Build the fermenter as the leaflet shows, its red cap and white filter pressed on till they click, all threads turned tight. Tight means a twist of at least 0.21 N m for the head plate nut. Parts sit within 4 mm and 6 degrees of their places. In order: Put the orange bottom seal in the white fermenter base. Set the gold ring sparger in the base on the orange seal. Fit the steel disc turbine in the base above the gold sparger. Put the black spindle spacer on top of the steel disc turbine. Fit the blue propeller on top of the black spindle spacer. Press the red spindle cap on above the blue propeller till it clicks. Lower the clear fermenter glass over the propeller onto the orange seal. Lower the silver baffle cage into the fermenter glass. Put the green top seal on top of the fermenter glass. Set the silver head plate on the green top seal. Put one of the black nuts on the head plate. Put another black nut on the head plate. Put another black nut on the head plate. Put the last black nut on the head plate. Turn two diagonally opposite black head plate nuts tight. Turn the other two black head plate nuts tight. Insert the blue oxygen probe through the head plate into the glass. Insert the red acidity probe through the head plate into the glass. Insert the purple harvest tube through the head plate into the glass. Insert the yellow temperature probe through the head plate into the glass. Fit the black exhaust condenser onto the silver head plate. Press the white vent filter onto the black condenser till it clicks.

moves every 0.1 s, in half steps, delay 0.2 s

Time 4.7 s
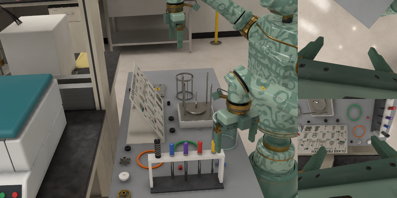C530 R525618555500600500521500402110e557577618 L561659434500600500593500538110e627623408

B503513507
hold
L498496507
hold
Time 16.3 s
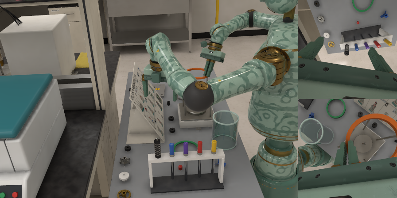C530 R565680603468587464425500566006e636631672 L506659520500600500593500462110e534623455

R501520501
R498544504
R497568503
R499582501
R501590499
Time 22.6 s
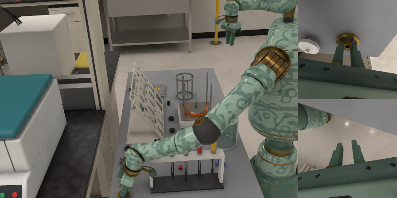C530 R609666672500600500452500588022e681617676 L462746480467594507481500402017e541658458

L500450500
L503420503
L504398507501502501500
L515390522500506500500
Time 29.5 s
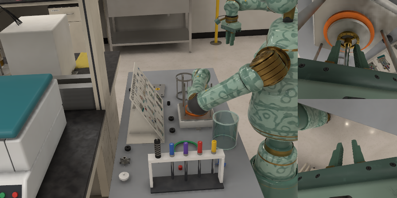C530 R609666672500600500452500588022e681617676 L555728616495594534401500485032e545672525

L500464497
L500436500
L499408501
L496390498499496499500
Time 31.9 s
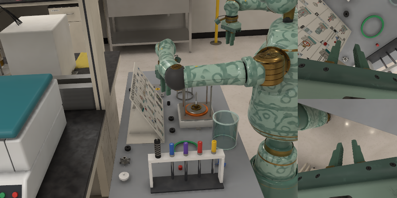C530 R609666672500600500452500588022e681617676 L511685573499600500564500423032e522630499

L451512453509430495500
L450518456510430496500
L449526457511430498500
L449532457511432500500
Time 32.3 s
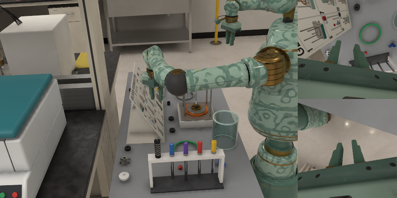C530 R609666672500600500452500588022e681617676 L498688562503600508597500475032e522631489

L449538455510432502500
L448546456511432503500
L448556456510432505500
L445566453510430507500
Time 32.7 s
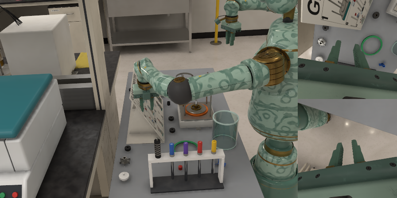C530 R609666672500600500452500588022e681617676 L488696553497599516598500521032e524635480

L445574453510432507500
L446580452508432509500
L446582452507430510500
L448580453507432510500
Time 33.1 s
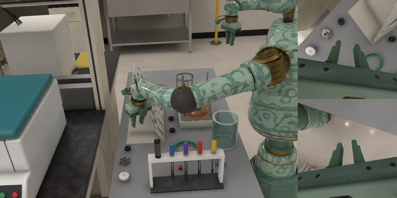C530 R609666672500600500452500588022e681617676 L475711543484597518573500568032e527641476

L450578456505438511500
L460570463504450510500
L475552474501466507500
L488532487498480504500
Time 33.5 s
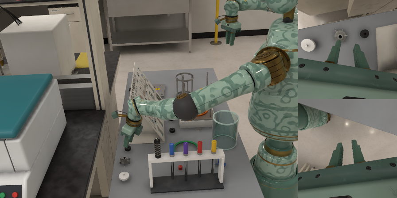C530 R609666672500600500452500588022e681617676 L464729533470595510531500595032e528649480

L497512497
hold
hold
hold
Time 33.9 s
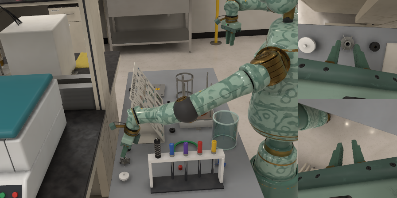C530 R609666672500600500452500588022e681617676 L461735530467594506519500598032e528652483

L498518504501500501513
L496536507503500500500
L496540507
L500532503
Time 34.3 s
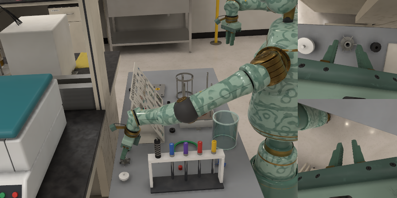C530 R609666672500600500452500588022e681617676 L460739531467594507519499598045e529654485

L500518500
L501504499
hold
hold
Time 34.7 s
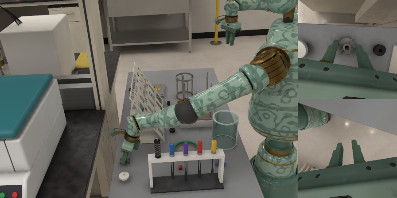C530 R609666672500600500452500588022e681617676 L460744531467594507519499598045e529657488

L500500500500500500460
L500500500500500500460
L500498500500500500467
hold
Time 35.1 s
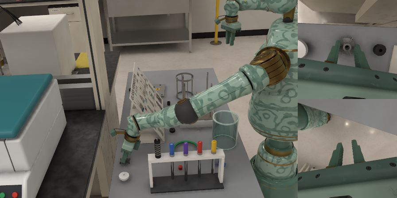C530 R609666672500600500452500588022e681617676 L460744531467594507519499598018e529657489

L500494500
L501476499
L506452503
L519426518500506500500e489454461
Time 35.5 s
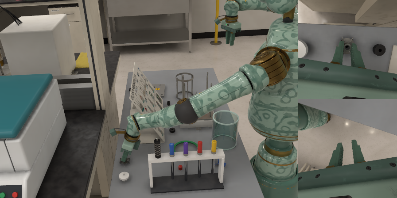C530 R609666672500600500452500588022e681617676 L460742531467594507519499598018e529656487

L534408534500510500500e489446459
L547400541500514500500e493448460
L551398545501516499500
L551398548500516497500
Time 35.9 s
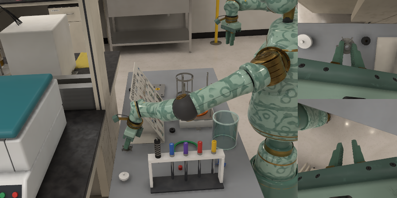C530 R609666672500600500452500588022e681617676 L467723537466594509525500597018e527646478

L552400550499516499500
L558404553500516500500
L563408559500518500500
L569416564500520497500
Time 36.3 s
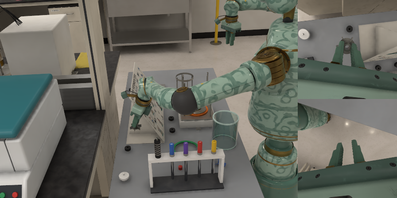C530 R609666672500600500452500588022e681617676 L481699550468594514538499592018e526637475

L576424569500522497500
L580436573500524500500e487468539
L585446579500526500500e487466551
L589458581500526500500e490480556
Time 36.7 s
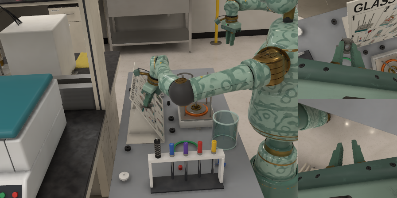C530 R609666672500600500452500588022e681617676 L497683565471594519554500584018e524630481

L591466582501526499500e491484563
L591476582501526499500
L592482584500528500500
L595484584500528500500
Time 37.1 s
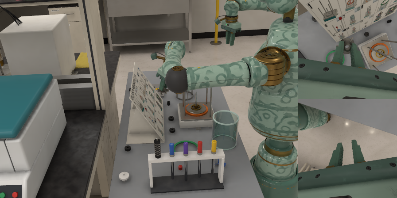C530 R609666672500600500452500588022e681618676 L515677581475594524567499574018e522626495

L595488581501528499500
L594494582501528499500
L591502582501526499500
L588524579500526500500
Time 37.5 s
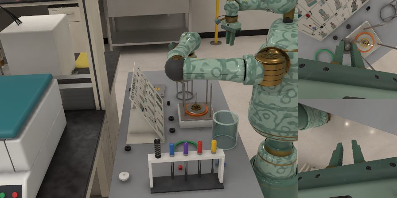C530 R609666672500600500452500588022e681617676 L536675599481594528582500558018e523624515

L581546569500524500500
L559572549501518499500
L534586528503510500500
L515576510
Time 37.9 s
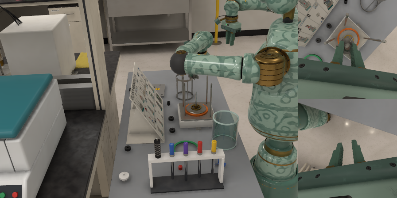C530 R610666672500600500452500588022e681617676 L553685614486594530590500543018e530631531

L503552500
L499528499
L497508497500500500500
hold
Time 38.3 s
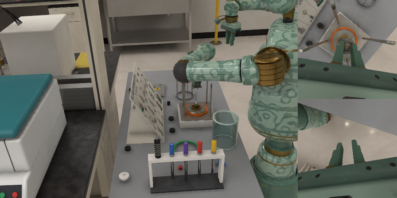C530 R609666672500600500452500588022e681617676 L555697616486594532591500541018e532639533

hold
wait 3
L501514499
L502528496
L502522496
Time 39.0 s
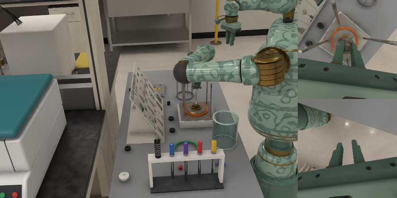C530 R609666672500600500452500588022e681617676 L555698616486594532591500541018e532640533

L499510499
L500506500
L501508499
L501514499
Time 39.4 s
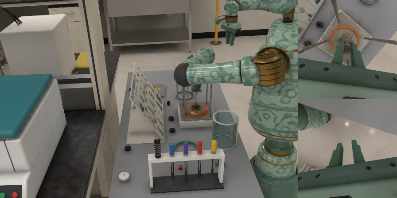C530 R609666672500600500452500588022e681617676 L554702615486594531591500541018e532642532

L501518499
L501512499
hold
hold
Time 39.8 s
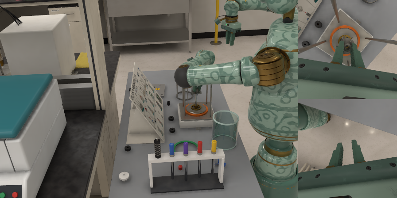C530 R609666672500600500452500588022e681617676 L555705615486594532591500541018e533644532

L501516499
L501536499
L501548499
L501550499
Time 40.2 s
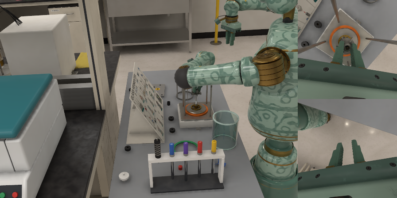C530 R609666672500600500452500588022e681617676 L555708615486594532591500541018e533647532

L501548499
L501542499
L501532499
L501522499
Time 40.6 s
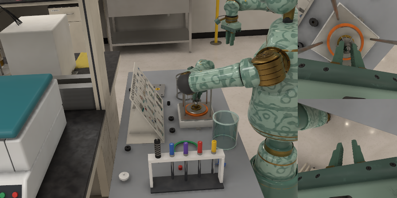C530 R609666672500600500452500588022e681617676 L555719615486594531591500541018e536653532

L501510499
L501502499
hold
hold
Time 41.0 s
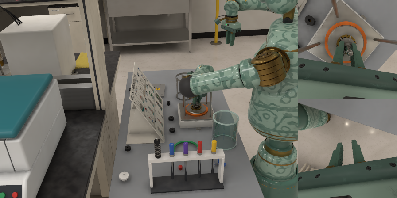C530 R609666672500600500452500588022e681617676 L555723615486594532591500541017e537655532

L501500499500500500515
hold
hold
hold
L500488500
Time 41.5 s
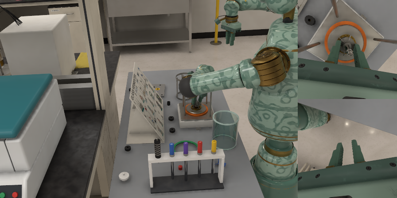C530 R609666672500600500452500588022e681617676 L555723615486594532591500541032e537655532

L500468500
L499442499
L499416499
L496400490499502499500
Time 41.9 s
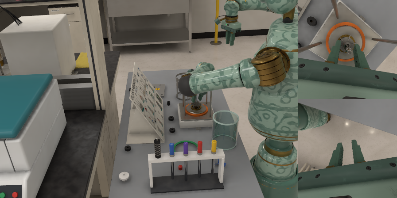C530 R609666672500600500452500588022e681617676 L555717615486594532591500541032e535652532

L489392477497506497500
L482396457496510498500
L475410438493514498500
L467424424492518497500
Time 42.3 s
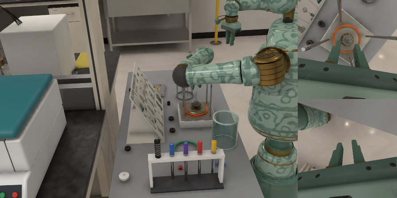C530 R609666672500600500452500588022e681617676 L552694610488594531593499537032e528638527

L462440410490520498500
L458454400489522497500
L457468395489524497500
L455474394487526498500
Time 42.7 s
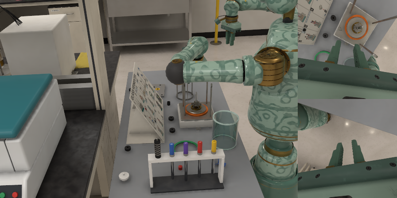C530 R609666672500600500452500588022e681617676 L544680591494596526597500523032e522628508

L454480390486526500500
L454482390487524498500
L453482391489524500500
L451482389487526501500
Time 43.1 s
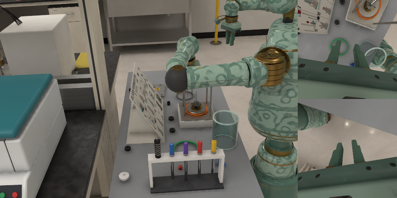C530 R609666672500600500452500588022e681617676 L534675568500598519600500504032e523625485

L453482391487526501500
L454482392487524501500
L453482391486524502500
L454482392486524502500
